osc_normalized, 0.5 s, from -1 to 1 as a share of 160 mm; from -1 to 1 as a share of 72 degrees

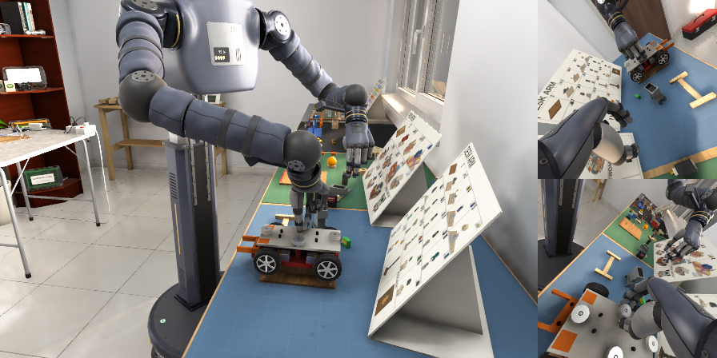R 519 -123 852, 0 -1 -100, -48 88 -1, 16, tips 15 33 123, 25 64 125, 6 65 125, -10 40 64, -21 39 58. L 449 169 895, 0 0 -100, -67 74 0, 37, tips 14 -20 125, 23 -73 125, 7 -73 125, -10 -40 66, -21 -39 59. Base. Camera 996 -687 1216, -68 66 -33, 70 72 0

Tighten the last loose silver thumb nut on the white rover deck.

[-0.008, -0.005, -0.005, -0.005, -0.003, -0.656, 0.97, -0.005, -0.011, 0.011, -0.001, 0.000, 0.003, 0.000, 0.000, 0.000, 0.001, 0.000, -0.027, 0.002, 0.005, -0.027, 0.000, 0.000, 0.000, 0.000, 0.000, 0.000, 0.22, 0.000, 0.000, 0.000, 0.000, 0.000, 0.000, 0.000, 0.000, 0.000, 0.000, 0.000, 0.000, 0.000, 0.000, 0.000, 0.000, 0.000, 0.000]
